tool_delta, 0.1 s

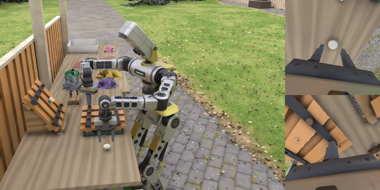R -342 718 1659, 0 100 0, -93 0 37, 0. L -182 750 1257, 0 100 0, 99 0 15, 55. Base. Camera 818, 0 37 93, 100 -1 0

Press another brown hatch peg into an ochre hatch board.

R493511483500500500500 L500500500500500500500 B500500500
